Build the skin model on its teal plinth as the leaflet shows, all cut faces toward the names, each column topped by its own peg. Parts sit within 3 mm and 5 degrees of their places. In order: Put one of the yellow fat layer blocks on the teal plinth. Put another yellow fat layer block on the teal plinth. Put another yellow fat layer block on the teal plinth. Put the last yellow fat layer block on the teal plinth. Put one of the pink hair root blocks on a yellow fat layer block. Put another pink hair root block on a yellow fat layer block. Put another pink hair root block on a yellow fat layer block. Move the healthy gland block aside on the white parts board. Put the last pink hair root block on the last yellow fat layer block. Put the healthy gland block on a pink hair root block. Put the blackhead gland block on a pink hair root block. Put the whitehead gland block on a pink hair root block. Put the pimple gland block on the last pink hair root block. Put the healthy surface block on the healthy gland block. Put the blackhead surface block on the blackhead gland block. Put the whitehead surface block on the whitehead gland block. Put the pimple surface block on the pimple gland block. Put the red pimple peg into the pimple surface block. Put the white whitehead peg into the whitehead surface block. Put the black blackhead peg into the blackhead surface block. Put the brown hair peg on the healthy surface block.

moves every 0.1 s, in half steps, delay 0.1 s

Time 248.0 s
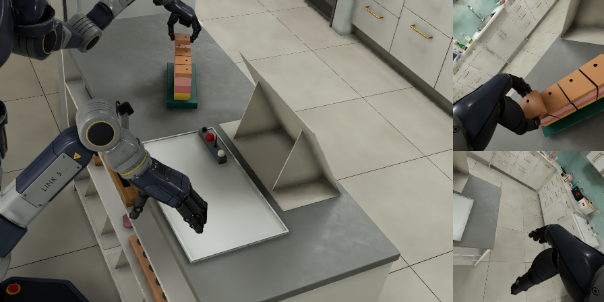C539 R488698448500600500600500499096t515488623i521606624m504606625r487607622l472604602e412696414 L485749711500600499400500493047t515485624i524423625m507423625r490457556l478458551e411722658

L498506500
hold
hold
hold
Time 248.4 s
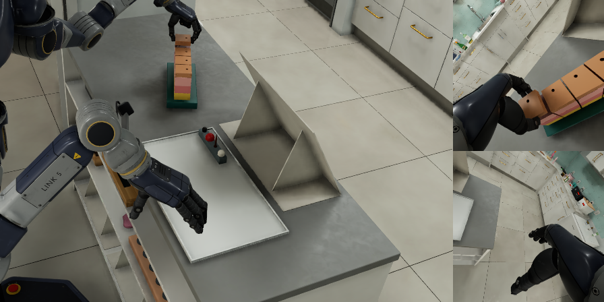C539 R488698447500600500600500499096t515488623i521606624m504606625r487607622l472604602e412696414 L485751712500600500400500493047t515485624i524423625m507423625r490457556l478458551e412722658

hold
L498498498
L498496496
hold
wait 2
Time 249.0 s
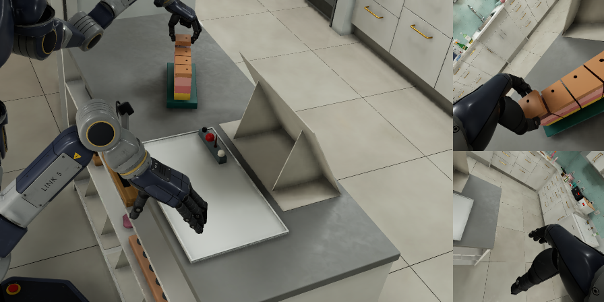C539 R488698447500600500600500499096t515488623i521606624m504606625r487607622l472604602e412696414 L485751712500600500400500493047t515485624i524423625m507423625r490457556l478458551e412722658

L496502498
L496508498
L496512498502500500500
L498512498
L498512498
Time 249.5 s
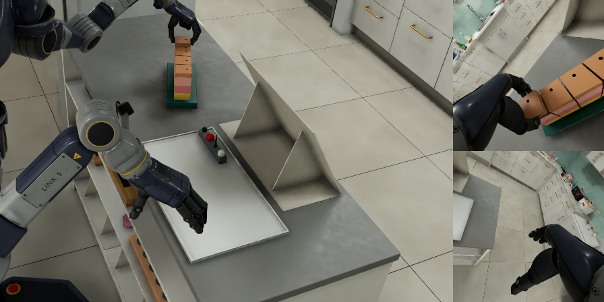C539 R488698447500600500600500499096t515488623i521606624m504606625r487607622l472604602e412696414 L485753712500600500400500493047t515485624i524423625m507423625r490457556l478458551e411723657

L498512498
L498512500
L498510500
hold
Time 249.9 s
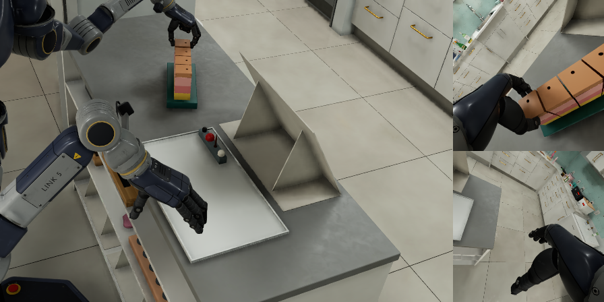C539 R488698447500600500600500499096t515488623i521606624m504606625r487607622l472604602e412696414 L485755712500600501400500493047t515485624i524423625m507423625r490457556l478458551e411725656

hold
Lt501487498i499507499m500506498
Lt500496500i500502500m500502500
L498498498t500501500i500499500m500499500
L498496498t500502500i500498500m500498500
Lt500503500i500497500m500497500
L498494500t500504500i500496500m500496500
Lt500506500i500493500m500493500r500500503l501502502
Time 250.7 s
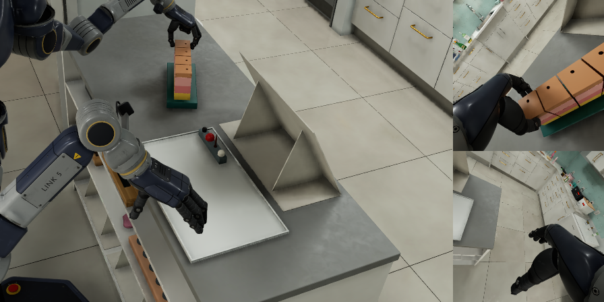C539 R488698447500600500600500499096t515488623i521606624m504606625r487607622l472604602e412696414 L485756712500600501400500493052t515487624i524420625m507420625r490457556l478458551e411725656

L498492498r500501504l501503504
L498478498r500502507l500501504
L498462500r499501504l500501503
L498456500r499500503e497476512
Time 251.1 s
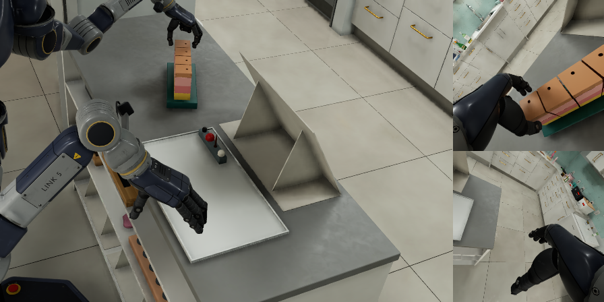C539 R488698447500600500600500499096t515488623i521606624m504606625r487607622l472604602e412696414 L485754712500600501400500493064t515493624i524414626m507414625r490459560l479460554e411724657

L498458498r500500502l500500502e497478510
L496472498r500500502l500500502
Lr500500502
L498498500l500500502
